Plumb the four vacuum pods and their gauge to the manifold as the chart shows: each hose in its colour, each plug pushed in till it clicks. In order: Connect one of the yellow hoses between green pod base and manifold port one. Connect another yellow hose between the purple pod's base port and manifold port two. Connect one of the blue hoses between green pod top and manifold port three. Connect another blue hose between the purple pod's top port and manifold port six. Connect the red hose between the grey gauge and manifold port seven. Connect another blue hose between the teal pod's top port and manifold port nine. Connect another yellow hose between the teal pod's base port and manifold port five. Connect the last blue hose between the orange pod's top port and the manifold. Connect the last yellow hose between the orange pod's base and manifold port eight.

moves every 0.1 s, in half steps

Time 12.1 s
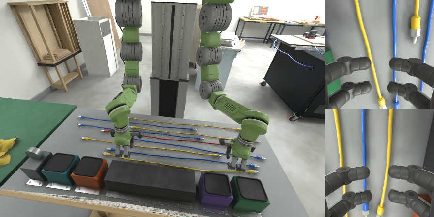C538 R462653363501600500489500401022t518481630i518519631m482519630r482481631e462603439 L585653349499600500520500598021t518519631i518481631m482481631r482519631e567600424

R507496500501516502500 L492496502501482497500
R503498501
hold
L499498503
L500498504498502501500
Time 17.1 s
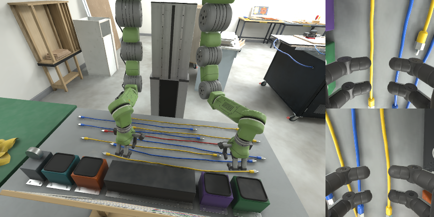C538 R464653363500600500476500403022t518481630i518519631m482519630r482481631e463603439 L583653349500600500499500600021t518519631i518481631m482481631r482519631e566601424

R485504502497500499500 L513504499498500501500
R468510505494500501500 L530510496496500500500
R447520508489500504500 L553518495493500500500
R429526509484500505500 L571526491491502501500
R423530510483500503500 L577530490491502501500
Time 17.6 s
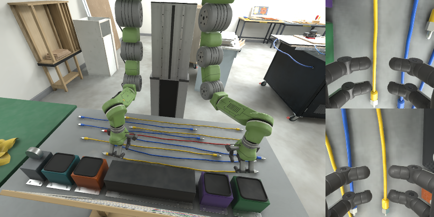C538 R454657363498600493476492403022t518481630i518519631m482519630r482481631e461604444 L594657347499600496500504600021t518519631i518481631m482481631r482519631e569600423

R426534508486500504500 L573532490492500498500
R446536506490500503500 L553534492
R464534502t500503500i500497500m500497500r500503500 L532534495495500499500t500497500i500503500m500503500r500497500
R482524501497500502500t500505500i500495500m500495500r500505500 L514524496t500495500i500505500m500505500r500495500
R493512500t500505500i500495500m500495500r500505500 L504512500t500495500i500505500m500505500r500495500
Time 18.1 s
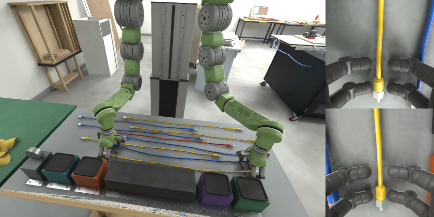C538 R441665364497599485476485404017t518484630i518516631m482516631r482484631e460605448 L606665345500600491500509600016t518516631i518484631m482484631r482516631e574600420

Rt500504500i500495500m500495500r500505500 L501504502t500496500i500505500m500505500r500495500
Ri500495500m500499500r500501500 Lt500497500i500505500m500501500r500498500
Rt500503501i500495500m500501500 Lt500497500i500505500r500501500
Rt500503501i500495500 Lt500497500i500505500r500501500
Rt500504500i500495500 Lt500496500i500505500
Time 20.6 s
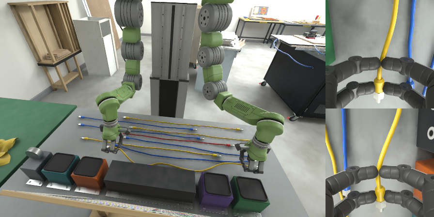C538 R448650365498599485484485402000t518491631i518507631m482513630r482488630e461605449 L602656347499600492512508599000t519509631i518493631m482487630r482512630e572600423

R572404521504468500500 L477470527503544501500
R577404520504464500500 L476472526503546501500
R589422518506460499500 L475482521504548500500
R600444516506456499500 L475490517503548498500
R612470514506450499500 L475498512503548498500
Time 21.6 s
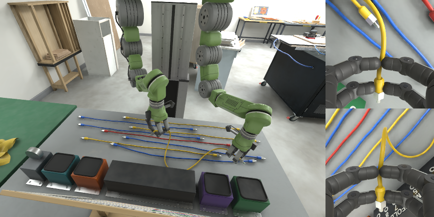C538 R502630372504600496563494423000t518492630i518507631m482513630r482488630e471595441 L589651355497600498583504556000t519509631i518493631m482487630r482512630e567601428

R600560472503444501500 L481508495502546499500
R595570464503442501500 L486512487501546497500
R588574460501444502500 L487516482501548497500
R580572458501446502500 L490516483501548497500
R563564454500452500500 L490514483501546497500
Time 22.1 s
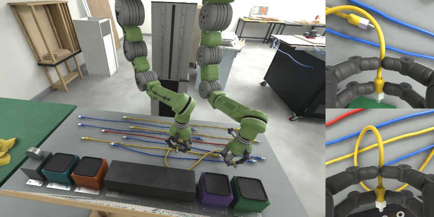C538 R526648363501600502593500463000t518492630i518507631m482513630r482488630e484592427 L586655352498600501599501516000t519509631i518493631m482487630r482512630e567601425

R544552452499460498500 L489514485499542498500
R524536458497470499500 L491510489499534498500
R512522470497480499500 L493506492499524498500
R504510486 L496502498499512498500
L497500502
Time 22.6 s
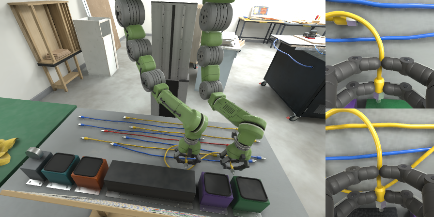C538 R533657354499600502599501486000t518492630i518507631m482513630r482488630e491586417 L585657348500600501599500489000t519509631i518493631m482487630r482512630e567600423

R498498501
hold
R498500501499500498500
hold
Re499512498 L500498500e501512495
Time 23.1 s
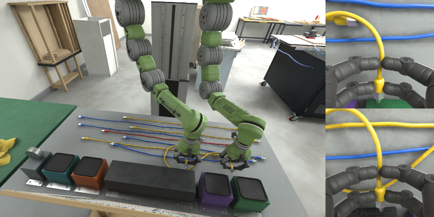C538 R533657354500600501599500486000t518492630i518507631m482513630r482488630e491586417 L584657348500600501599500489000t519509631i518493631m482487630r482512630e567600423

R498498497 L500498496500502500500
R498498489 L499498487
R498496476497500499500 L501494474
R496500472 L501498469500502500500
R497500474 L499498470
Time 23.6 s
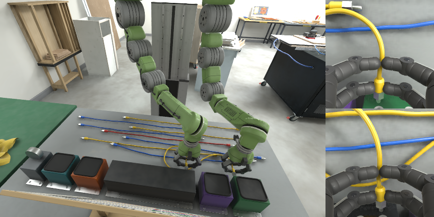C538 R533658350500600501599500486000t518492630i518507631m482513630r482488630e492585414 L585657343500600501599500488000t519509631i518493631m482487630r482512630e568600418

R498498476497502499500 L498498476
R496498481 L496496481
R495496484 L494496485
R495496484 L495496487
R496496477 L497498483
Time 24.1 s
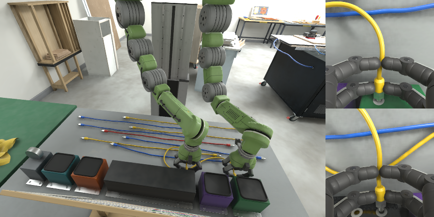C538 R533658346500600501599500485000t518492631i518507631m482513630r482488630e493582410 L584657339500600501599500488000t519509631i518493631m482487630r482512630e568598413

R495496471 L497498479
R493496467 L496498477m500524483
R493496467 L496498477
R495496468 L496498477
hold
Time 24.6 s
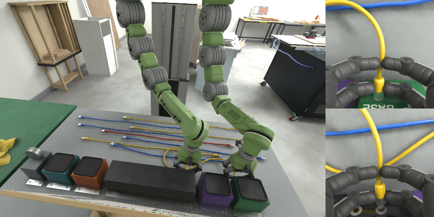C538 R533658345500600501599500485000t518492630i518507631m482513630r482488630e494579408 L584657337500600501599500488000t519509631i518493630m482487630r482512630e569596410

hold
hold
hold
R494496473
R494496478
R496498486
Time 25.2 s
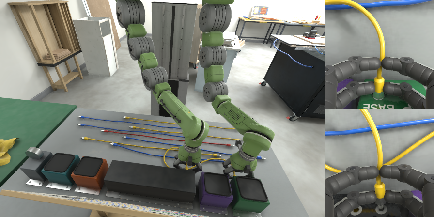C538 R533658345500600500599500485000t519492630i518507631m482513630r482488630e494580408 L584657336500600501599500488000t519509631i518493630m482487630r482512630e568597410

R498498497
R498500504
R499500510 L497498483499502498500
R501502513500498500500
R501500509498498501500 Lm500524484
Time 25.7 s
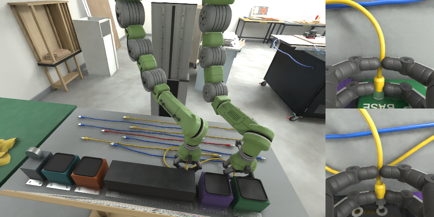C538 R533657346501600499599499486000t519492630i518507631m482513630r482488630e493583411 L584657336500600501599500487000t519509631i518493630m482487630r482512630e568597411

R500502504
R500502500 L496496486
hold
hold
hold
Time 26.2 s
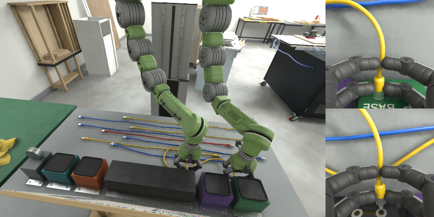C538 R533658347500600499599500486000t519492630i518507631m482513630r482488630e493583412 L584657336500600501599500487000t519509631i518493630m482487630r482512630e568597411

hold
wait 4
R499500498
R498500497
R497500490498502501500
R497502488
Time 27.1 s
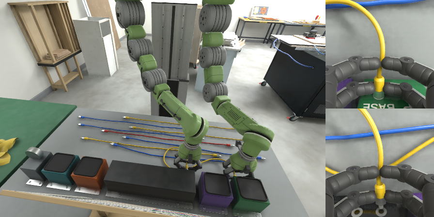C538 R533658346500600498599500485000t519492630i518507631m482513630r482488630e493583411 L584657336500600501599500487000t519509631i518493630m482487630r482512630e568597411

R495502484
R495502484
R496500481
R494502478
R493500476
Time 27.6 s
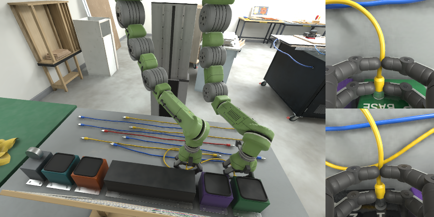C538 R533658343499600498599500485000t519493630i518507632m482513630r482488630e494580408 L584657336500600501599500487000t519509631i518493630m482487630r482512630e568597410

R494500473
R495500471i500474479
R494500473
hold
hold
Rt500515490i500475480r500524484 L497498488t499484488i500524482r500477484
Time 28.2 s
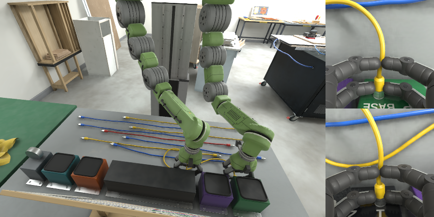C538 R533658342499600498599500485000t519493630i518507632m482513630r482487630e495578406 L584657336500600501599500487000t519509631i518493630m482487630r482512630e568597410

R494500482t500509493i500482486m500483489r500518489 L497498490t499489491i500516488m500518489r500483489
R496500489t500498498i500498495m500496497r500505497 L499498494t500501497i500501496m500505496r500496497
R498500492t500490501i500510499m500505501r500495501 L499498498t500509499i500489500m500495500r500506500
R498500497t500489501i500512499m500507501r500493501 L498498501t500510500i500487501m500493501r500507501
R499502503t499490502i500512501m500507502r500492502 L499500503t500509501i500488501m500493501r500508501
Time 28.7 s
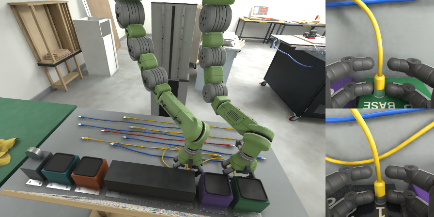C538 R532658341499600498599500485018t519482630i518516630m482517630r482483630e494579407 L584657335500600501599500487019t518518630i518483630m482483630r482517630e568597411

R501500509t500496501i500505501m500506501r500496501 L500498507t500503501i500495501m500496501r500504501
R501494509t500499500r500499500 Li500499500m500499500r500501500
R499486510t500501500 L501488509t500499500
R498482513502502499500m500499500r500501500 L499482510
R494472526502506499500t500501500m500498500 L497472518500494500500
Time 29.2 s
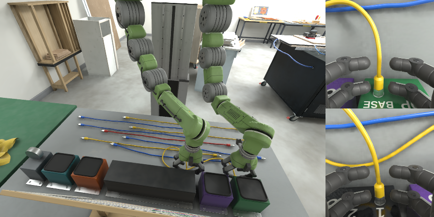C538 R533655343500600498599500484023t518480631i518519631m482521631r482481631e494581409 L584655337500600500599500487023t518519631i518480631m482480631r482519630e568598412

R487462545500510500500 L495466531500484500500
R471466574501518502500 L493468552500472500500
R455472591501528502500 L489474569500464500500
R428484583503538501500 L483482570500458500500
R402492562502544499500 L477488560500456500500
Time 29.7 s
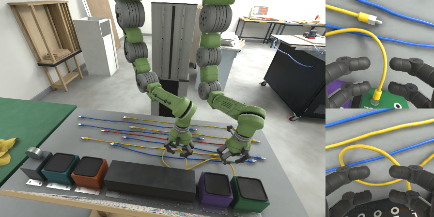C538 R521648361500600498592499461023t519481631i518519631m482520631r482481631e483593426 L582648352500600499599500517023t518519631i518480631m482480631r482519630e566602424

R383500545503548501500 L467496542503456501500
R376504537503548501500 L460500528503456501500
R375504536503550501500 L457502522502456499500
R375502536501550502500 L456502523500456500500
R374502538501550502500 L457500525500456500500
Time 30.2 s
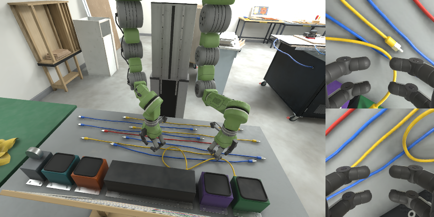C538 R489649370500600499567499426023t519481631i518519631m482520631r482481631e469600442 L571648358501600500584500554023t518519631i518480631m482480631r482519630e562604432

R374500538501550502500 L457500525501456502500
R374502538501550502500 L456500523501456502500
R373502537503550501500 L456502523500456500500
R373504537503550501500 L457502522500456500500
R376502537501550502500 L457504522500456500500
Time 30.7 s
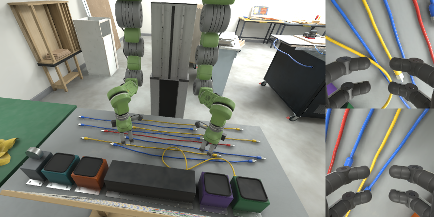C538 R460649378501600499533499405023t519481631i518519631m482520631r482481631e462602454 L561649364501600500559499580023t518519631i518480631m482480631r482519630e560605438

R379504538502548503500 L457506522500456500500
R384506535502546503500 L457510522498456501500
R398512531501540502500 L460512523498456501500
R414516527501534502500 L461512520501458502500
R438514520501526502500 L471510517501468502500
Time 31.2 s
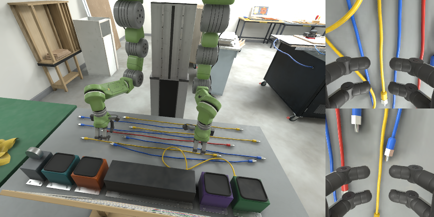C538 R432651386501600500495500400023t519481631i518519631m482520631r482481631e460602456 L550652369501600500523499597023t518519631i518480631m482480631r482519630e560606443

R460512511499518503500 L481506511498478501500
R481506507 L492502507498488501500
L498500504
R499498503501500502500
hold
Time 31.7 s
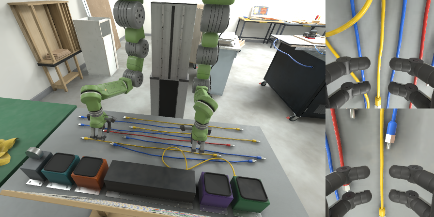C538 R427653387500600500487500401023t519481631i518519631m482520631r482481631e460603456 L547652370500600500513500599023t518519631i518480631m482480631r482519630e560606444

hold
R481508504
R459520505
R433534509500502500500
R421542511
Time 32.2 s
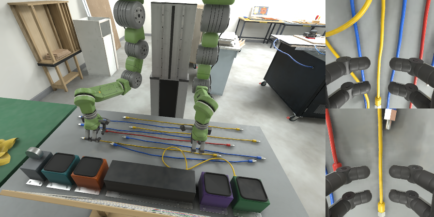C538 R416658388500600500487500401023t519481631i518519631m482520631r482481631e458603453 L547652370500600500513500599023t518519631i518480631m482480631r482519630e560606444

R434544510
R457538506t500502500i500497500m500497500r500503500
R481526504t500504500i500495500m500495500r500505500
R495514503t500504500i500495500m500495500r500505500
R501504502t500504500i500495500m500495500r500505500
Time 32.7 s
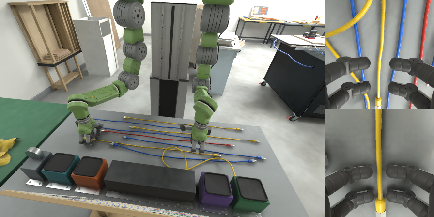C538 R408666389500600500486500401014t519485631i518515631m482515631r482486631e455603450 L547652370500600500513500599023t518519631i518480631m482480631r482519630e560606445

Rt500503500i500495500m500495500r500505500
Rt500503500i500495500m500495500r500505500
Rt500504500i500495500m500495500r500505500
Rt500504500i500495500m500494500r500505500
Rt500504499i500494499m500494499r500506499
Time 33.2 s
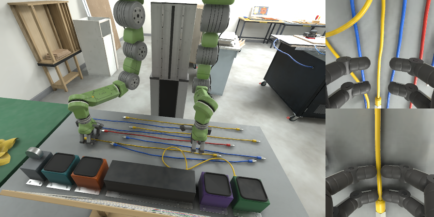C538 R408666389500600500486500401003t519490632i518509632m482509632r482491632e455603451 L547653370500600500513500599023t518519631i518480631m482480631r482519630e560606444

Rt500505499i500494499m500493499r500506499
Rt500506499i500493499m500498499r500501499
R501498502t500504497i500494496m500493496r500507496
R501496502t500510492i500484489m500484489r500516489
R505482501t500515488i500477482m500476483r500524483
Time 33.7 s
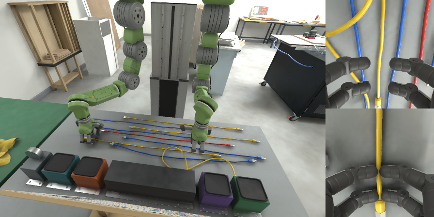C538 R409665389500600500486500401001t519491631i518508632m482508631r482491631e455603451 L547653370500600500513500599023t518519631i518480631m482480631r482519630e560606444

R507468500t500512491i500481487m500481487r500519487 L498498501
R497462502t500509494i500486491m500486491r500515491 L486496504
R482466506m500486492r500515492 L467492507
R460476507 L443486510
R442488508 L423482510
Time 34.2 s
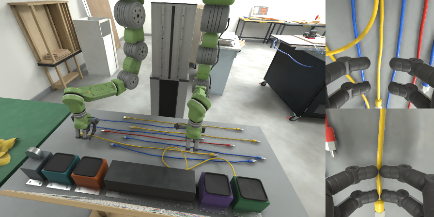C538 R404658390500600500486500401001t519491631i518508631m482508632r482491632e453602449 L538651371501600500513500599023t518519631i518480631m482480631r482519630e559606444

R433494511m500486491r500515491 L415482512
R433496511 L416482514501500502500
R448496510i500484490m500485490r500516490 L435486512
R466496508 L456490507
R485496506i500486491m500486491r500515491 L480494505
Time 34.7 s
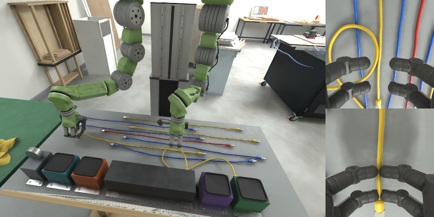C538 R390657391500600500487500401001t519491631i518507631m482508632r482491632e446600445 L521647373501600500513500599023t518519631i518480631m482480631r482519630e555606439

hold
hold
hold
hold
hold
R503498501 L503500501
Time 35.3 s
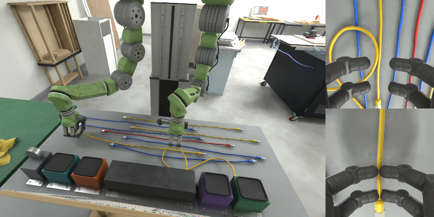C538 R390657392500600500486500401001t519491631i518508631m482508632r482491632e445600445 L520647373500600500513500599023t518519631i518480631m482480631r482519630e555606439

R504498500
hold
hold
hold
L522498499
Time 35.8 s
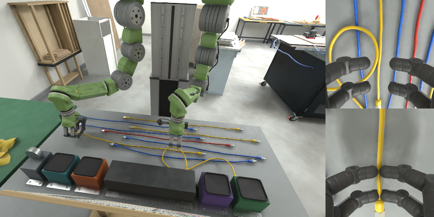C538 R390657391500600500486500401001t519491631i518508631m482508632r482491632e446600445 L521647373500600500513500599023t518519631i518480631m482480631r482519630e555606439

L544496495
L574496492
L594498487502498499500
L605502485
L599508487502498499500
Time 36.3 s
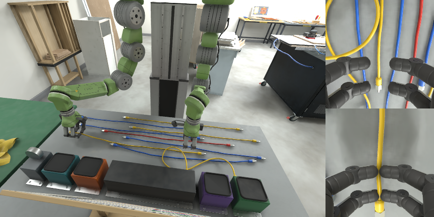C538 R390657391500600500486500401001t519491631i518508631m482508632r482491632e446600445 L540647371500600501513499599023t518519631i518480631m482480631r482519630e559606442

L573524490502498499500
L541542495
L518558499
L504562500
L499558503500498500500
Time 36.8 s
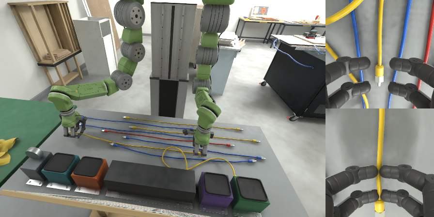C538 R390657391500600500486500401001t519491631i518508631m482508632r482491632e446600445 L550658369500600503512497599023t518519631i518480631m482480631r482519630e560606443

L499546503t500498500i500503500m500503500r500497500
L499530503t500495500i500505500m500505500r500495500
L501516502i500505500m500505500
L501506502t500497500i500505500m500505500r500495500
Lt500497500i500505500m500505500r500495500
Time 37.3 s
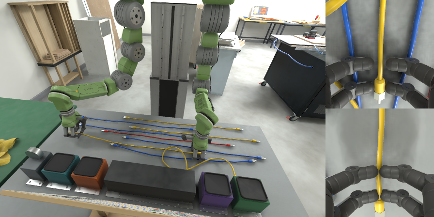C538 R390657391500600500486500401001t519491631i518508631m482508632r482491632e446600445 L550666369500600503511497599013t518514631i518486631m482485631r482515631e560607444

Li500505500m500501500r500501500
Lt500497500i500505500r500501500
Lt500496500i500505500m500500499
Lt500496500i500505500
Lt500496500i500506500
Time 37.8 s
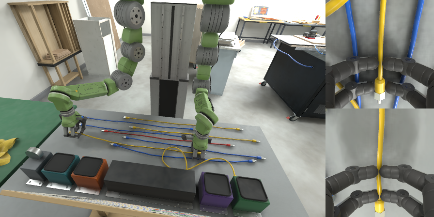C538 R390657391500600500486500401001t519491631i518508631m482508632r482491632e446600445 L550666369500600502511498599004t518510631i518491631m482485631r482515631e560607444

Lt500496500i500502499
Lt500500499i500503498
Lt500494495i500512492m500510495r500489495
L501496502t500488490i500521485m500519489r500481488
L499490503t500485489i500523483m500521486r500479486
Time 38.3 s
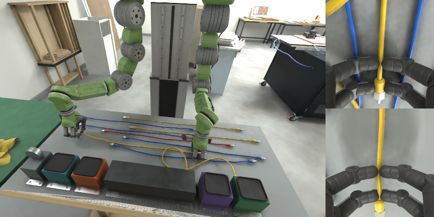C538 R390657391500600500486500401001t519491631i518508631m482508632r482491632e446600445 L550665369500600502511498599001t518509631i518492631m482487629r482513630e560607444

L495478503t500487491i500520486m500518489r500483489
L492464502i500520486r500482489
L492464502i500521485m500519488
L492474502t500486490m500520488r500481488
L495486503i500522484m500520487r500480487
